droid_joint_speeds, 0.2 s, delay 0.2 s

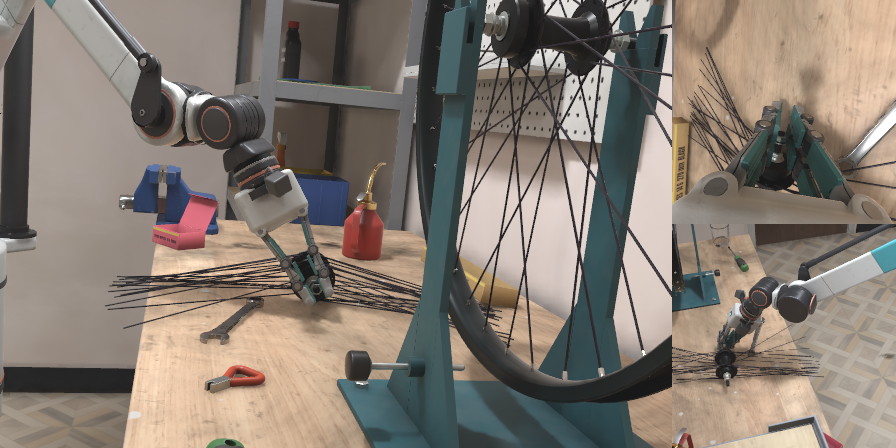R joints -7 33 129 8 57 -123, 786 120 41, 52 18 -84, -65 -55 -52, 14. Torso joints 18. Camera 1302 -673 275, -52 84 -15, 84 54 10

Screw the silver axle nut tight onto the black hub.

[-0.23, 0.76, -0.63, -0.66, 1.28, 0.00, 1.00, 0.000]
